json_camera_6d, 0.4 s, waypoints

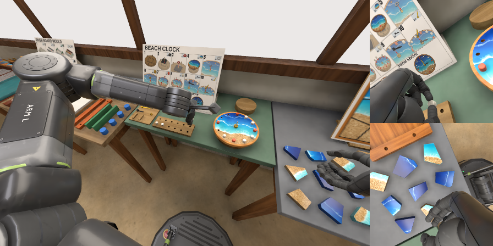R 405 103 341, -2 -19 98, 9 98 19, 20, tips 15 30 125, 21 65 125, 4 65 125, -13 65 121, -27 67 109. L 29 -13 545, 7 62 78, -20 78 -59, 1, tips 18 -34 106, 18 -57 108, 6 -44 65, -10 -41 58, -22 -41 52. Base. Camera 1251, -7 -65 -75
{"right": {"position": [0.405, 0.103, 0.341], "rotation": [0.995, -0.095, -0.003, 0.094, 0.977, 0.193], "gripper": 0.020, "thumb": [0.015, 0.030, 0.125], "index": [0.021, 0.065, 0.125], "middle": [0.004, 0.065, 0.125], "ring": [-0.013, 0.065, 0.121], "little": [-0.027, 0.067, 0.109]}, "left": {"position": [0.029, -0.013, 0.545], "rotation": [0.976, 0.117, -0.183, -0.204, 0.779, -0.593], "gripper": 0.001, "thumb": [0.018, -0.034, 0.106], "index": [0.018, -0.057, 0.108], "middle": [0.006, -0.044, 0.065], "ring": [-0.010, -0.041, 0.058], "little": [-0.022, -0.041, 0.052]}, "base": [0.000, 0.000, 0.000]}

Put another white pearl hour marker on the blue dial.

{"right": {"position": [0.406, 0.103, 0.341], "rotation": [0.995, -0.095, -0.003, 0.094, 0.977, 0.194], "gripper": 0.021, "thumb": [0.015, 0.029, 0.125], "index": [0.021, 0.065, 0.125], "middle": [0.005, 0.065, 0.125], "ring": [-0.013, 0.065, 0.121], "little": [-0.027, 0.067, 0.109]}, "left": {"position": [0.121, 0.007, 0.512], "rotation": [0.882, 0.314, -0.351, -0.462, 0.718, -0.520], "gripper": 0.000, "thumb": [0.018, -0.037, 0.105], "index": [0.018, -0.054, 0.107], "middle": [0.006, -0.044, 0.065], "ring": [-0.011, -0.042, 0.057], "little": [-0.021, -0.041, 0.052]}, "base": [0.000, 0.000, 0.000]}
